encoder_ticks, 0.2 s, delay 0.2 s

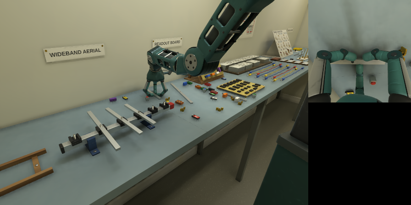R joints -10 26 66 -23 -59 -142, 586 56 -4, 0 0 -100, -93 36 0, 18, tips 0 -17 134, 14 8 134, -16 9 135. Torso joints 755. Base. Camera -196 384 368, 83 -34 -44, -38 -92 0
1929,2348,2803,1784,1375,430,18,0,-17,134,14,8,134,-16,9,135,755,0,0,2048

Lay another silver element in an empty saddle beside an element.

1928,2346,2831,1789,1351,420,0,0,-12,132,7,4,129,-6,4,128,755,0,0,2048
